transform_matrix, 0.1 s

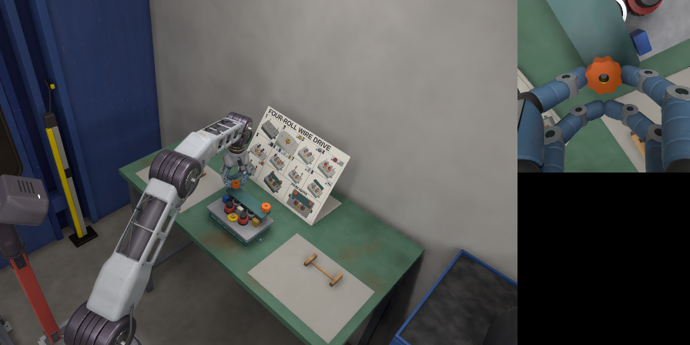R 970 234 113, 0 0 -100, -89 45 1, 26, tips 18 -20 146, 18 22 146, -18 6 141, -18 -5 141. Base. Camera 132 -569 1156, 59 48 -65, 69 -72 9
matrix: -0.446 -0.895 -0.005 0.970 -0.895 0.446 0.004 0.234 -0.002 0.006 -1.000 0.113; gripper: 0.026; thumb: 0.018 -0.020 0.146; index: 0.018 0.022 0.146; middle: -0.018 0.006 0.141; ring: -0.018 -0.005 0.141
base: 0.000 0.000 0.000

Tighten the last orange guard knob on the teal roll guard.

matrix: -0.824 -0.566 -0.001 0.976 -0.566 0.824 0.007 0.227 -0.003 0.006 -1.000 0.113; gripper: 0.012; thumb: 0.019 -0.006 0.142; index: 0.018 0.002 0.140; middle: -0.018 0.003 0.141; ring: -0.018 -0.002 0.141
